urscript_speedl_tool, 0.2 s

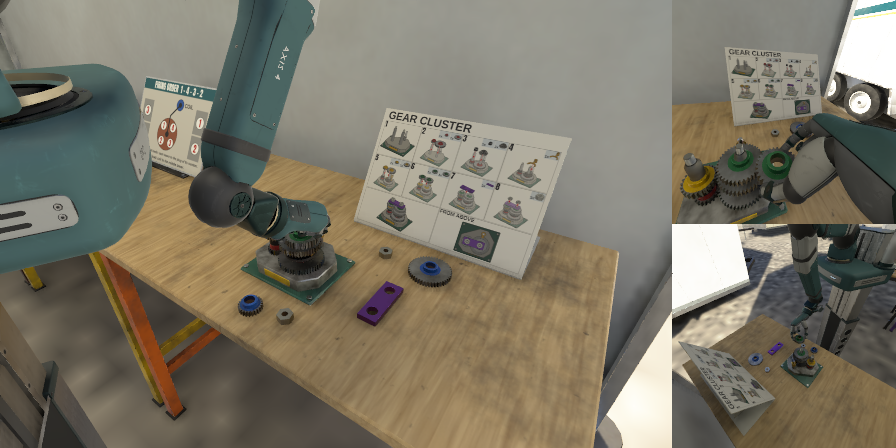R -68 377 565, -15 82 55, 97 0 26, 35, tips 16 13 125, 15 81 126, 6 44 63. Base. Camera 529, -1 53 85, 100 2 0

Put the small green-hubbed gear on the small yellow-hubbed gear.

speedl(in_tool([0.197, -0.037, 0.011, 0.24, -0.03, -0.35]), a=5)
rq_move(203)
set_thumb([0.000, 0.000, 0.000])
set_index([0.000, 0.000, 0.000])
set_middle([0.000, 0.000, 0.000])
set_base([0.000, 0.000, 0.00])
